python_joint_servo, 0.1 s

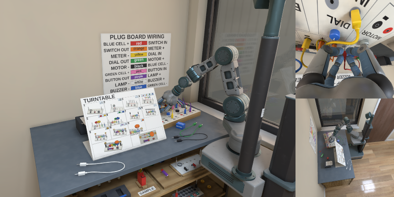R joints 33 -52 12 124 -9 7 -55, 624 107 77, 51 34 -79, 9 89 44, 17, tips 0 -18 157, 18 0 157, 0 18 157, -17 0 157. Torso joints 555. Base. Camera -468 866 610, 81 -49 -33, -51 -86 2
arm.servo_j([0.582, -0.904, 0.207, 2.173, -0.161, 0.119, -0.961])
arm.gripper.move(0.017)
arm.move_thumb(0.000, -0.018, 0.157)
arm.move_index(0.018, 0.000, 0.157)
arm.move_middle(0.000, 0.018, 0.157)
arm.move_ring(-0.017, 0.000, 0.157)
torso.move(0.555)
base.move(0.000, 0.000, 0.000)

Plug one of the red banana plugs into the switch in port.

arm.servo_j([0.581, -0.904, 0.218, 2.176, -0.159, 0.106, -0.962])
arm.gripper.move(0.002)
arm.move_middle(0.000, 0.004, 0.149)
arm.move_ring(-0.001, 0.000, 0.149)
